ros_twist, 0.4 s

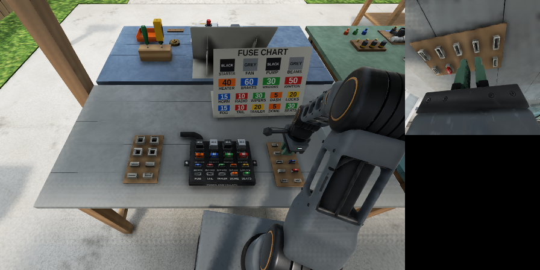R 453 -94 59, 0 1 -100, 99 14 0, 14. Base. Head 8 54. Camera 13 176 703, 58 8 -81, 14 -99 0

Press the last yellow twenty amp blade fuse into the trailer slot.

twist: {linear: {x: 0.032, y: -0.052, z: -0.025}, angular: {x: 0.00, y: 0.00, z: 0.00}}
gripper: {position: 0.014}
cmd_vel: {linear: {x: 0.000, y: 0.000}, angular: {z: 0.000}}
head: {pan: 0.00, tilt: 0.00}
